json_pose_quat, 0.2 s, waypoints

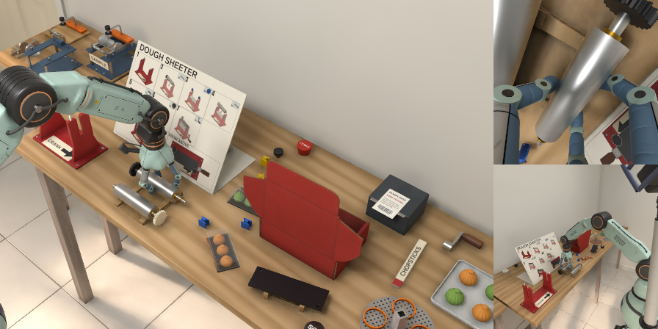R 581 -27 883, 1 1 -100, 100 7 1, 52, tips 0 -31 147, 29 19 150, -30 19 150. Base. Camera -99 -1036 2076, 52 51 -69, 70 -71 0
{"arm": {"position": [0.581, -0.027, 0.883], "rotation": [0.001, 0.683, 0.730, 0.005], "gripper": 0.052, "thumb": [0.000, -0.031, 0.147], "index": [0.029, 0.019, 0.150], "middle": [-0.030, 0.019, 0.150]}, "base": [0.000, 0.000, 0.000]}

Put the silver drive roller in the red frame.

{"arm": {"position": [0.580, -0.027, 0.884], "gripper": 0.037, "thumb": [0.000, -0.021, 0.145], "index": [0.029, 0.014, 0.149], "middle": [-0.028, 0.014, 0.149]}}
